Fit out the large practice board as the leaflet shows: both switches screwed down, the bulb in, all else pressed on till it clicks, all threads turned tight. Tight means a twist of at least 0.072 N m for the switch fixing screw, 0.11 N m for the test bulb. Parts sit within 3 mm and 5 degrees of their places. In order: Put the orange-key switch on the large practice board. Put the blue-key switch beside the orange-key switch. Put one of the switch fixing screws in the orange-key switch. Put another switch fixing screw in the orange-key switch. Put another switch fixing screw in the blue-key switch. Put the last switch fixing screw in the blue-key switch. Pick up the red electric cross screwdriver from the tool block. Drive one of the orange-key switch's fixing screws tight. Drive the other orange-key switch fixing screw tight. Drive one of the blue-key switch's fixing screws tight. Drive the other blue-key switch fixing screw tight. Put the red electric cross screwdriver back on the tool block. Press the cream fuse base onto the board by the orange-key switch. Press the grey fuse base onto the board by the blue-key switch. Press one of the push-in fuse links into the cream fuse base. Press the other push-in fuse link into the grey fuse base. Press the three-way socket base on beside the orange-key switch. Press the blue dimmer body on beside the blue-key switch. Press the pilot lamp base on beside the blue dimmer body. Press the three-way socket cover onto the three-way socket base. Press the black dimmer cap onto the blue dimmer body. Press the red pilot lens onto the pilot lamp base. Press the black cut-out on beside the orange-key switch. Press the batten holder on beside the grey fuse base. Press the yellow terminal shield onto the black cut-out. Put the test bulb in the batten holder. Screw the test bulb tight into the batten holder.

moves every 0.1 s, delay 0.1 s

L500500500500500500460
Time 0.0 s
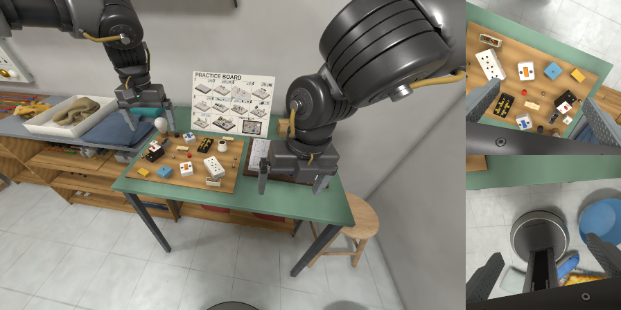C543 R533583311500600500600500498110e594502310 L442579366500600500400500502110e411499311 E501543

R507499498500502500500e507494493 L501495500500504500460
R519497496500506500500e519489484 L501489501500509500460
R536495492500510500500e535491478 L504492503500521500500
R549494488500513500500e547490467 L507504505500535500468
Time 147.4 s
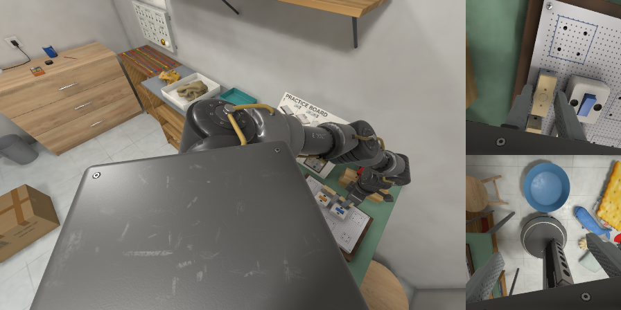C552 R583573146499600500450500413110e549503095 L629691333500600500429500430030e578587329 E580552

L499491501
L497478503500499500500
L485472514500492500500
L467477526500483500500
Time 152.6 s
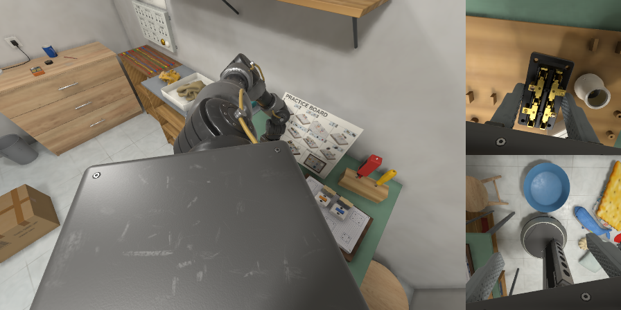C552 R583573146499600500450500413110e549503095 L549688395500600500559500419050e508573390 E580552

L529495449500533501500
L530499448499534501500
L529500448499533500500e535508490
L529500447500533500500
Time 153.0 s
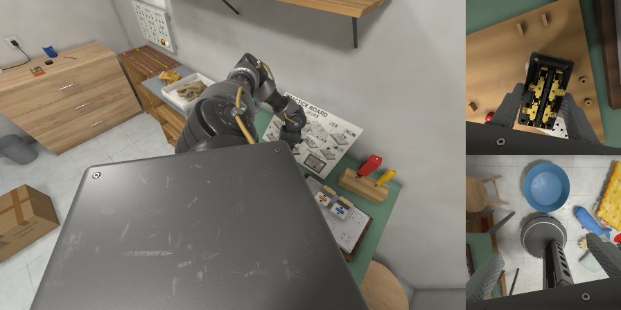C552 R583573146499600500450500413110e549503095 L560683375500600500518500402050e516574388 E580552

L529499448500533500500
L529500448500533500500
L529501449500533500500
L528503449500532500500
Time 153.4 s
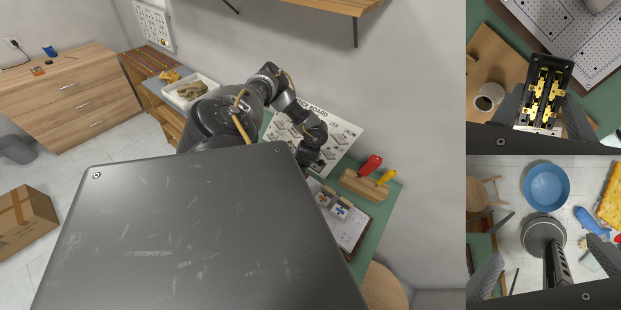C552 R583573146500600500450500413110e549502095 L573683353500600500470500405050e532578382 E580552

L526509453499529500500
L521516460499525500500
L513520476500516500500
L506519490500507500500
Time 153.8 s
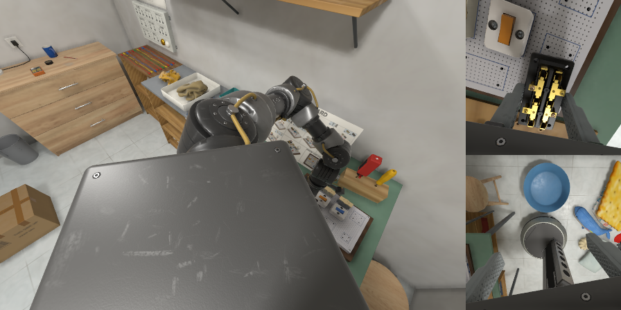C552 R583573146499600500450500413110e549502095 L583687334500600500433500426050e548583371 E580552

L501512498
hold
hold
hold
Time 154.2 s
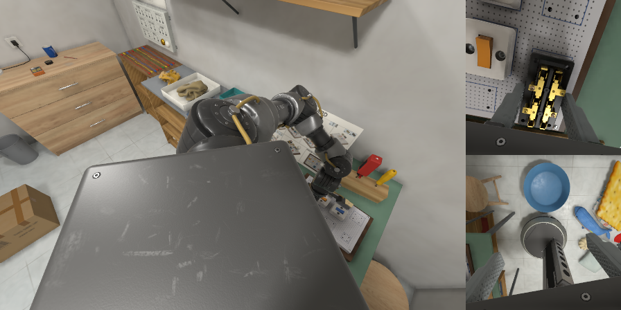C552 R583573146499600500450500413110e549503095 L585692331500600500428500430050e551587367 E580552

hold
hold
L500501500
L500503500
